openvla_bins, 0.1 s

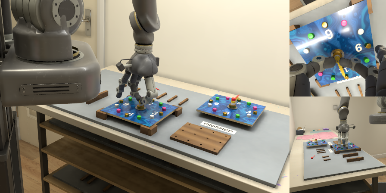R -15 16 1110, -6 93 36, -57 -33 75, 6, tips 0 -17 158, 30 99 175, 0 13 160, -30 97 175. Base. Camera 487, 6 -93 -36

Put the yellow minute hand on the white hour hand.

128 126 127 128 128 128 15 128 127 128 128 128 128 128 129 127 128 128 128 128 128 128
